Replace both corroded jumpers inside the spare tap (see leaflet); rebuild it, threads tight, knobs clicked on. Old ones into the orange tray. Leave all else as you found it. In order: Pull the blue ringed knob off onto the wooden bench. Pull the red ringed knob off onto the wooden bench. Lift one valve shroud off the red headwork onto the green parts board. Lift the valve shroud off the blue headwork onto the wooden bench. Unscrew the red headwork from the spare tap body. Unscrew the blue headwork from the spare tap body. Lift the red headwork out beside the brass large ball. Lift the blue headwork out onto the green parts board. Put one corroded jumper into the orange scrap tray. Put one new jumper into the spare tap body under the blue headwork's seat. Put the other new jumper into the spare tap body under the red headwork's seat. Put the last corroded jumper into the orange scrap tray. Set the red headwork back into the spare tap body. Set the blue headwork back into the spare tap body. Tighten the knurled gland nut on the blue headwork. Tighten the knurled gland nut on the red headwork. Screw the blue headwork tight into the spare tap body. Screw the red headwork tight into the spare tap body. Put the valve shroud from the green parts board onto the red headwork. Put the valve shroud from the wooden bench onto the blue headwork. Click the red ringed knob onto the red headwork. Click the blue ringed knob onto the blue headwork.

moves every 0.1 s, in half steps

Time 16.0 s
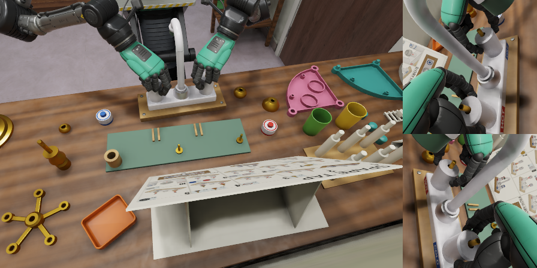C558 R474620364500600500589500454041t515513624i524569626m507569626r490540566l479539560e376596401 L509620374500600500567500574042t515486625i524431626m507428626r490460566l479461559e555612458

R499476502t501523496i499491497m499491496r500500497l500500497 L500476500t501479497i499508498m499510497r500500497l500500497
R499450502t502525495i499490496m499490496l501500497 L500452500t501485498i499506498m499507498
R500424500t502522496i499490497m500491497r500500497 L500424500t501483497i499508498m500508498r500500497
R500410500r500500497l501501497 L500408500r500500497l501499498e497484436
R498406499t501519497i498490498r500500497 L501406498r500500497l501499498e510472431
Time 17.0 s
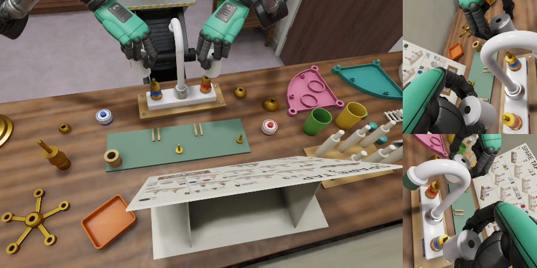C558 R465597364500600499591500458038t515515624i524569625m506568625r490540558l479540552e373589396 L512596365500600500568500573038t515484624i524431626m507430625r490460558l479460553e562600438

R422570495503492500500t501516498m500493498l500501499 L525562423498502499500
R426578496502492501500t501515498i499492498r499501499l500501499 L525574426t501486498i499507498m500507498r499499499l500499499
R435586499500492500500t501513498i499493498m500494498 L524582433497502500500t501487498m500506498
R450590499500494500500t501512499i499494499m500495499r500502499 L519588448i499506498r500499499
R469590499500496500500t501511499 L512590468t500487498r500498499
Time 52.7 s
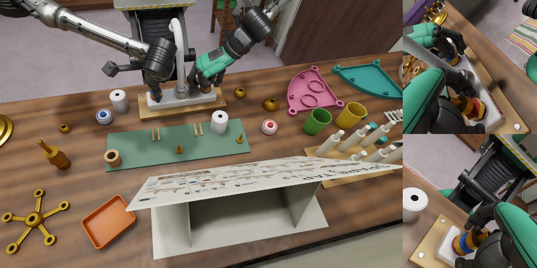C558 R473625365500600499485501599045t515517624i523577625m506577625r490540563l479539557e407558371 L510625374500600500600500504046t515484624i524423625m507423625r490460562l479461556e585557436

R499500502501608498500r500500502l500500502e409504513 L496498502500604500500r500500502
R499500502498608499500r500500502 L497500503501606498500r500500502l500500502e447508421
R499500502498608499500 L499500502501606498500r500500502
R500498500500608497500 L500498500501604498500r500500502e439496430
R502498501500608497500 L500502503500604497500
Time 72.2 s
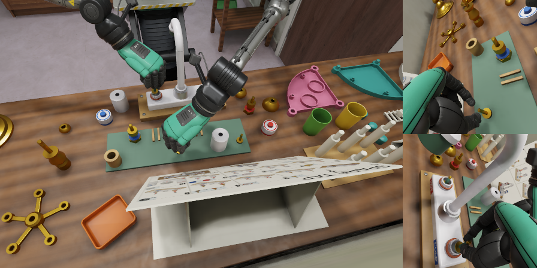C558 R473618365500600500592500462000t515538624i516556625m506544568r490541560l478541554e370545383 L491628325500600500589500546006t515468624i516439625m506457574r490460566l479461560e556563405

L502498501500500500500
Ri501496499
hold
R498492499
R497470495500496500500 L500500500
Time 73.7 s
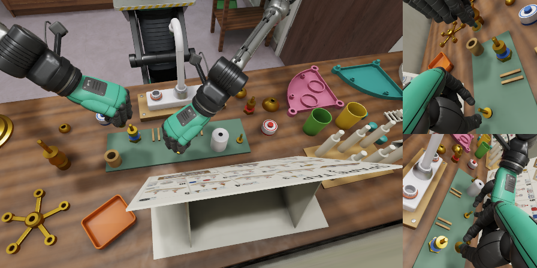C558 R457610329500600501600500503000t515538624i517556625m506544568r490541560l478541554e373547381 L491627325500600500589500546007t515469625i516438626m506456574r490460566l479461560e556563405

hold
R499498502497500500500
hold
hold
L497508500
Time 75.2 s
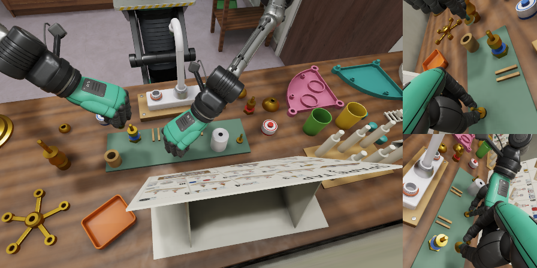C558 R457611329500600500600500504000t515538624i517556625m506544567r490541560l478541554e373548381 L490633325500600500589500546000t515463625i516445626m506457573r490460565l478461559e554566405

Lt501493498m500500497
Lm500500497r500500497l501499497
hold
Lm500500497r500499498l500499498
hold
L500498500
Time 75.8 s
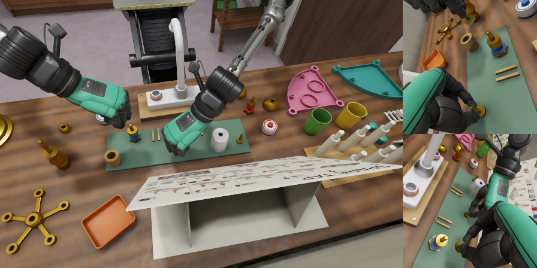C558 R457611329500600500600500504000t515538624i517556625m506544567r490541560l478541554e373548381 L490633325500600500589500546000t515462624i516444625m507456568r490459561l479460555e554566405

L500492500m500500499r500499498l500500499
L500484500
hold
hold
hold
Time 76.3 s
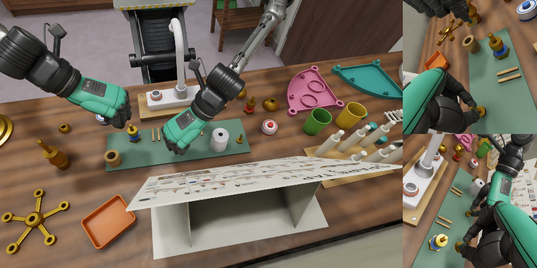C558 R457611329500600500600500504000t515538624i517556625m506544567r490541560l478541554e373548381 L491631325500600500589500546000t515462624i516444625m507456568r490459560l478460554e555565405

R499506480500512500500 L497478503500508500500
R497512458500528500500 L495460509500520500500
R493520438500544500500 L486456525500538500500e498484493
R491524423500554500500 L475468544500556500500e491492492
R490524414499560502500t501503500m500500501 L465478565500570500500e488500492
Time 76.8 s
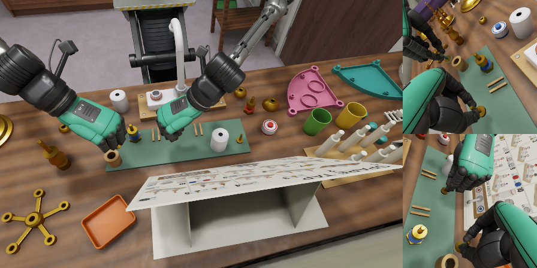C558 R456615317500600501597500475000t515538624i517556625m506544567r490541560l478541554e376548379 L488624330500600500598500522000t515462624i516444625m507456568r490459560l478460554e554563404

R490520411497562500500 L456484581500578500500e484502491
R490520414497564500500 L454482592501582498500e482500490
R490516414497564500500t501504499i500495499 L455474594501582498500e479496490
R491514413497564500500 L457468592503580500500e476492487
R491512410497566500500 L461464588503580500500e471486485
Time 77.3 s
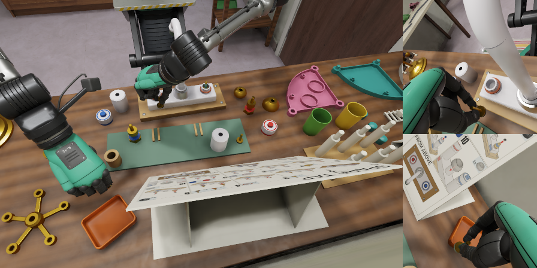C558 R453620292500600501564501423000t516538624i516555626m506544568r490541560l478541554e387547374 L476617355500600499584499447000t515462624i516444625m507456568r490459559l478460554e550562402

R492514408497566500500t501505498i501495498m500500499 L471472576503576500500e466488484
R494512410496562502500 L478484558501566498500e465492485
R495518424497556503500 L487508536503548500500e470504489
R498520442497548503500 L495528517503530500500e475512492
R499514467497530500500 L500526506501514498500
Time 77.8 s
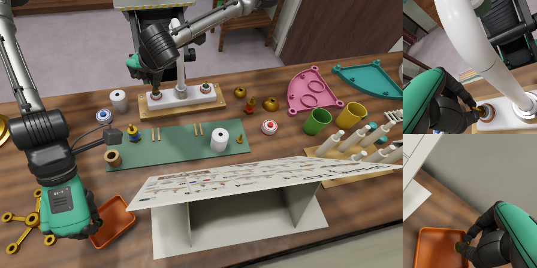C558 R452625273500600501520501402000t516538624i516555625m506544567r490541560l478541554e410552370 L472618365500600500553500415000t515462624i516444625m507456568r490459559l478460554e543562399

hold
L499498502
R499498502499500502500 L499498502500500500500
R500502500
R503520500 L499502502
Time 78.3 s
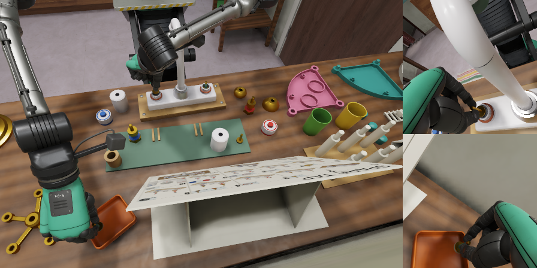C558 R451626272500600500518500402000t516538624i516555625m506544567r490541560l478541554e412553370 L472618366500600500552500415000t515462624i516444625m507456568r490459559l478460554e542562399

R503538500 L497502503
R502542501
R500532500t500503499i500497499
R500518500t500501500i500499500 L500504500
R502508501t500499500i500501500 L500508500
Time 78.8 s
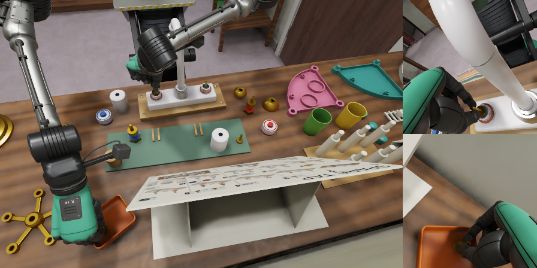C558 R452634272500600500518500402000t515537624i516556626m506544567r490541560l478541554e416560371 L472619366500600500552500415000t515462624i516444625m507456568r490459559l478460554e542563399

Rt500499500i500501500 L500514500t502495499
R500500500t500498500i500502500 L500518503
Rt500498500i500503500 L500516503
Rt500495500i499506500m500500501r500500501l500500501 L500512500t501496499i501504499
Rt500496500m500499503r500500502l500500502 Lt500499500i500501500
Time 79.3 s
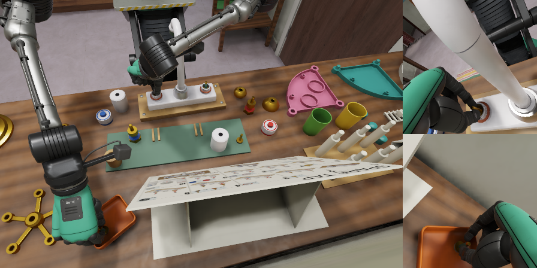C558 R452634272500600500518500402004t515533624i516560625m506544568r490541561l478541555e417560371 L472623366500600500552500415000t516462625i516444626m507456568r490459559l478460554e542565399

Rm500500505r500499503 L500502500500498500500t500501500i500499500
Rm500500505r500499503l500500502 Lt500501500i500499500
Rm500500502r500500502 Lt500502500i500498500
Rm500500502r500500502l500500502 Lt500503500i500497500
Rr500500502 Lt500506500i499494500m500500501r500500501l500500501
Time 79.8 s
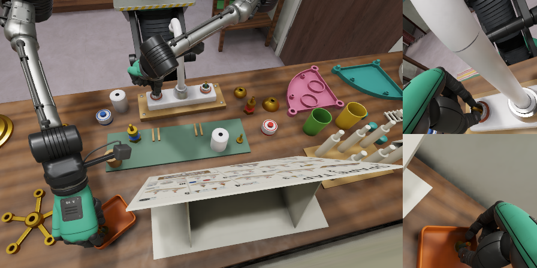C558 R452634272500600500518500402007t515531624i515563626m506543573r490540565l478540558e416560371 L472623366500600500553500415002t516465625i516441626m507456568r490459560l478460554e542565399

Rl501499502 Li499496500m500501503r500500502l500500502
L499494502i499497500m500500505r500500503l500500503
L499474502m500500505r500500503
L503454500500494500500m500500502
L512442495500480500500m500500502r500500502l500500502
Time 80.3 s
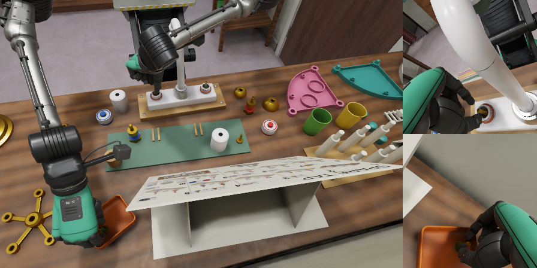C558 R452634272500600500518500402007t515531624i515563626m506543574r490540566l479540559e416560371 L472616366500600500555500417008t516469625i515437626m507457573r490459563l478460557e543563399

R500492500 L526448488500468500500r500500502e545474513
R500472500 L543464479500458500500e554480520
R500452506500494500500 L555482474502454501500r500501501l501501501e559490527
R506442521500476500500 L562494472502452501500r500501501
R512448545502458501500e428442501 L562500472500454500500
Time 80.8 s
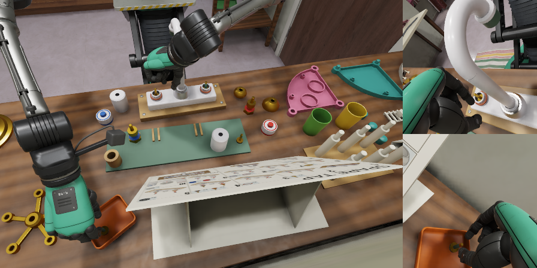C558 R453625275500600500529500404007t515531624i515563626m506543574r490540566l479540559e410553370 L485610359500600500583500445008t516469625i515437626m507457574r490460566l479461559e557559405

R523456574500438500500 L562504472500456500500
R535468597501426498500 L560506470500458500500
R545478606501422498500 L562510472500460500500
R551486606503422500500 L562512472500460500500
R558492604503422500500e472516508 L563514470500460500500
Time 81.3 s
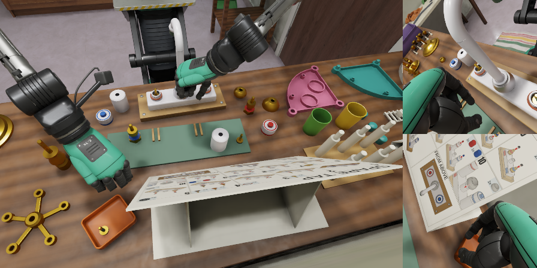C558 R463618300499600499581500441007t515531624i515563626m506543574r490540566l479540559e390547373 L501613352500600501598500480008t516469625i515437626m507457574r490460566l479461559e568560413

R562494602504420498500e492520503 L563514470498460499500
R565496599504420498500e511524496 L562514472498460499500
R566498598503420500500e525524493 L560514470500460500500
R570500596503420500500e538524490 L560518470500460500500
R572500594503420500500e550522488 L560518470497460500500
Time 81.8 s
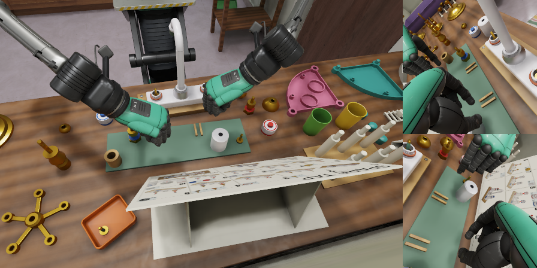C558 R480617325499600499600501509007t515531624i515563626m506543574r490540566l479540559e393552372 L517617344500600500599500516008t516469625i515437626m507457574r490460566l479461559e574560420

R573498596503420500500e560518489 L562518472497458500500
R573496596501420498500e570514490 L561520473500456500500
R570494596501422498500e577510491 L559522475500454500500
R567494596503422500500e583508496 L554524475500454500500
R565492596503424500500e588506500 L544528480498456499500
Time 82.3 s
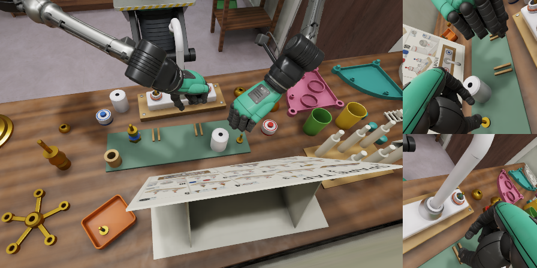C558 R496616347500600499574501567007t515531624i515563626m506543574r490540566l479540559e411555370 L531622337500600501586500551008t516469625i515437626m507457574r490460566l479461559e579561426

R562490599502424501500e590502507 L529526485498464499500
R555490601502424501500e590500512 L514516493498480499500
R547492595502426501500e586500517
R533500571502438501500e572502518
R519506546500454500500e551504515
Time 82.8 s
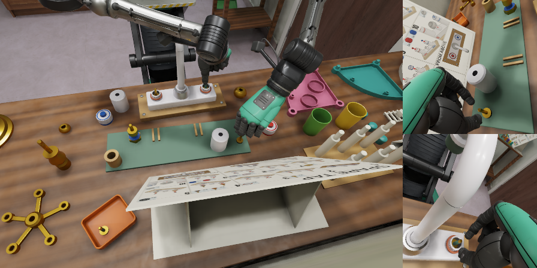C558 R510615372500600500514500599007t515531624i515563626m506543574r490540566l479540559e433555373 L535626335500600500577500564008t516469625i515437626m507457574r490460566l479461559e580562427

R507504519500476500500
hold
hold
hold
R500512500 L497510497
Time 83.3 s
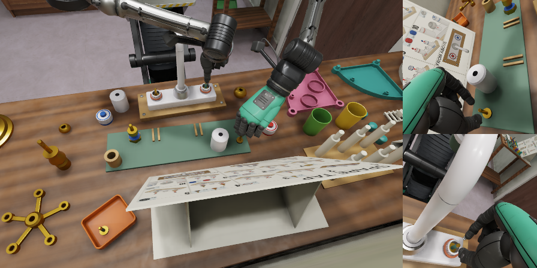C558 R511616374500600500507500600007t515531624i515563626m506543574r490540566l479540559e436556374 L535626335500600500577500564008t516469625i515437626m507457574r490460566l479461559e580561427

R499524502 L494520498
R499532502 L494530498
R499530502t500502500i501497500 L498532499t499495500i500504500
R499522502t500504500i501494500 L500524500t500493500i501506500e495504496
R500510500 L502512501t500493500i501506500
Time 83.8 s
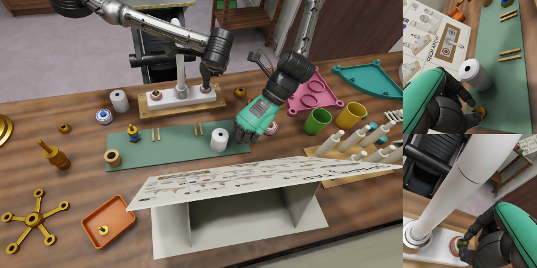C558 R511623374500600500507500600002t515534624i516559626m506543574r490540566l479540559e436559375 L534633334500600500577500564000t515464625i516441626m507457574r490460566l479461559e578564426

R500504500t499504500i500494500 Lt500493500i501506500
Rt499504500i500494500 Lt500494500i501506500
Rt500504500i501494499 Lt500496499i500503499
Rt501501500i501497499 Lt501492497i501507497m500500498r500500499l500500499
Rt501505498i501494497m500500498r500501498l500500498 Li501506497m500500497r500500497l500500497
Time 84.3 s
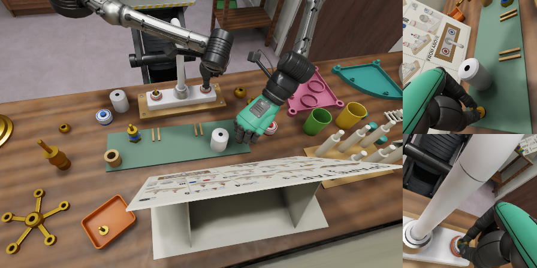C558 R511623374500600500507500600000t515536625i517554626m506543574r490540566l479540559e437559375 L534633335500600500577500564000t515463625i516446626m507457573r490460565l479461559e578564426

Ri501495498m500500497r500500497 Li501504498m500500497
Rt501506498i501494498m500500497l500500497 Li501503498m500500497r500500497l501500497
Rm500500497r500500497
Rm500500497l500500498 Li500503498m500500497r500499498l500499498
Rt500505499m500500497r499501498l500501498
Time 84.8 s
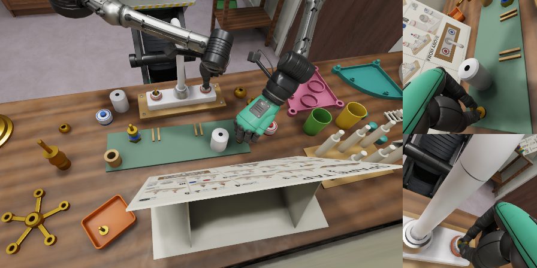C558 R511623374500600500507500600000t515536624i517554626m506544569r491540561l479540556e437560375 L534633335500600500577500564000t515463625i516446626m507457569r490459561l479460555e578564426

R500498500 L500498500
R500490500 L500492500
R500482500 L500486500
R500474500 L499486502
R499470502
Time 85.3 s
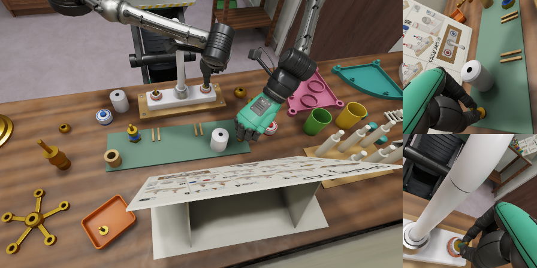C558 R511619374500600500507500600000t515536624i517554626m506544568r490541561l478541555e436558375 L534631335500600500577500564000t515463625i516446626m507457568r490459561l478460555e579563426

R499478502
L500500500
R500498500
hold
R500496500500502500500 L499496502
R497486495500508500500t501506498r500501499 L499478504
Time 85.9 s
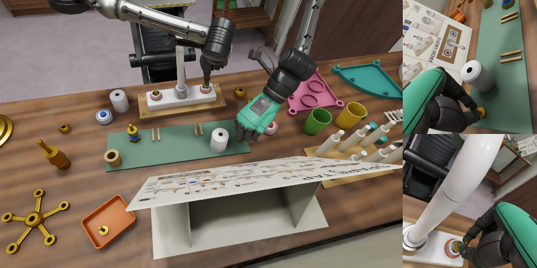C558 R511617374500600500508500600000t515536624i517554626m506544568r490541561l478541555e436557374 L534631335500600500577500564000t515463625i516446626m507457568r490459561l478460555e579563426

R491474486500516500500 L498458511
R472472465500532500500 L493454529500498500500
R453478441500550500500 L489464546502496501500
R441490422500562500500 L487472555502496501500
R435500417500566500500e404496488 L484476555
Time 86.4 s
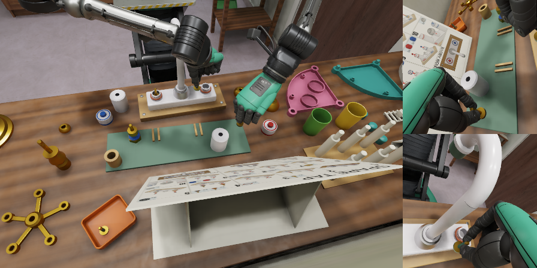C558 R504612364500600500535500594000t515537624i517554626m506544568r490542560l478541555e421555371 L533622342500600500575500566000t515463625i516446626m507457568r490459561l478460555e584559434

R432506414500566500500e406496495 L478480555500498500500e521480540
R435508414498566499500e414498502 L474484557502496501500
R436508412498566499500e422498507 L471484554502496501500
R436510412500568500500e431498509 L468484552502496501500
R437508411500568500500e440498511 L465480549500496500500
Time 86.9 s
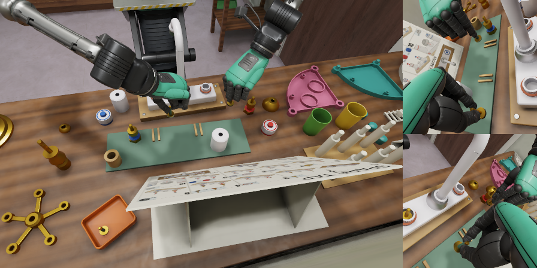C558 R485614339500600501586500551000t515537624i517554626m506544568r490542560l478541555e399555371 L526617357500600500573500568000t515463625i516446626m507457568r490459561l478460555e589555443

R440508410498566499500e448496511 L462476546500496500500
R443510410497566500500 L459476544
R444510409497566500500 L460474542503496500500
R447508406498566499500 L459470538
R450510403500564500500 L460474537502496501500
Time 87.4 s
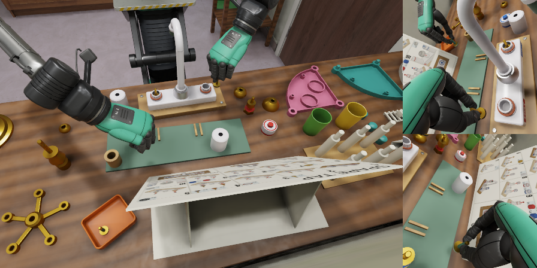C558 R471616317500600500600500499000t515537624i517554626m506544568r490542560l478541555e390554373 L517611368501600500571500571000t515463625i516446626m507457568r490459561l478460555e590553447

R452512403499564502500t502506499e507492498 L464488535
R457512404497564500500e517490493 L472508529500498500500
R461514402497566500500e528494492 L483534517
R464518405499564502500e543500490 L492548506
R474520424497556503500 L500536500502500501500
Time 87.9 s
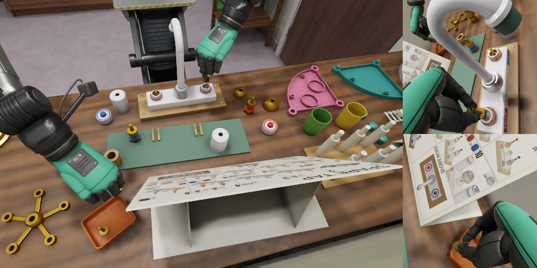C558 R458621290501600501579500438000t516537625i517554626m506544568r490542560l478541555e396554372 L509615374500600500569500572000t515463625i516446626m507457568r490459561l478460555e590554447

R484518449496544502500
R495510475497526500500
hold
R502500501 Lt502491497i500502498m500499499r500500499
hold
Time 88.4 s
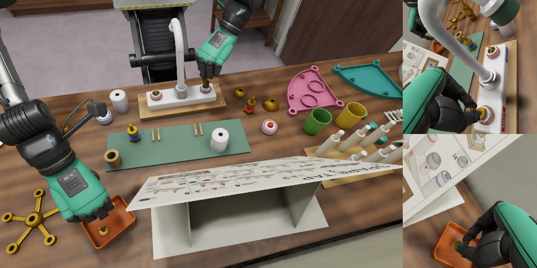C558 R456623283500600500564500423000t516537625i517554626m506544568r490542560l478541555e400554371 L509616374500600500569500572000t515462625i516445627m507456567r490459560l478460555e590555447

R500502500499500502500 L500500500
R503514497 L500506497t501494499i501506498
R505528494 L500510494
R502538494 L501510496
R501540496 L501508498
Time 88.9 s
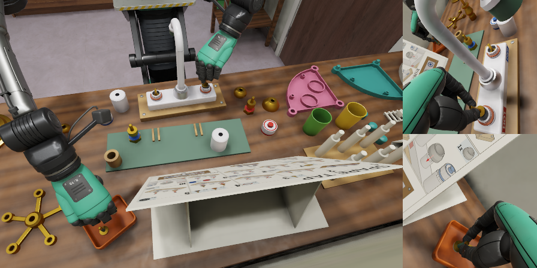C558 R456627282500600500564500423000t516537625i517554626m506544568r490542560l478541555e403557371 L509618374500600500569500572000t516460625i516443626m507456567r490459560l478460554e590555446

R501534498 L500508500
R499524502t500504499i500496499 L499510502
R499514502t500501500i500499500 L500514503
Rt500499500i500501500 L502520501
R501502498t500499500 L500518500
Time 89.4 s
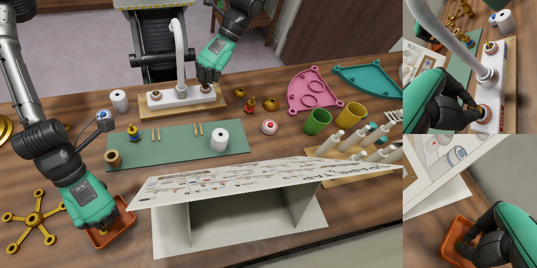C558 R456634282500600500564500423000t515536625i516555626m506544568r490542560l478541555e405561371 L509621374500600500569500572000t517460625i516443626m507456567r490459560l478460554e589556446

Rt500498500i500502500 L500514500t500496498i501505498
Rt501497500i500502500 L501510498500498500500t499499500i500501500
Rt500495500i499507500m500500501r500500501l500500501 L503508500500496500500t499501500i500499500
R500500500m500500502r500500502l500499502 Lt500501500i500498500
Rt499498500m500500505r500500503l501498503 Lt500502500i500497500
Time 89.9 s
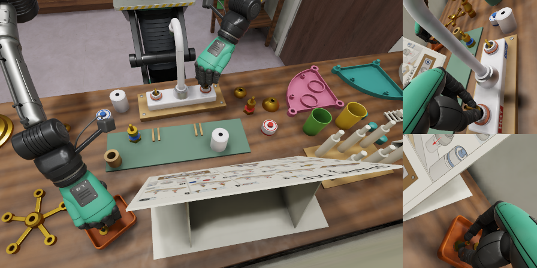C558 R456634282500600500564500423005t516532625i516560626m506544568r490542561l478541555e406562371 L509622374499600499568501573000t517462625i516444626m507456567r490459560l478460554e589557446

Rm500500505l501499503 L503506500501500498500t499503500i499496500
Rm500500502r500500502 Lt499507500i499492501m500500501r500500501l500500501
Rm500500502r500500502l500500502 Lt498510499i498490500m500500502r500500502l500501502
Lt498509499i498489501l500501504
Rr500499501 L501496498t499503499m500500502r500500502l501501503
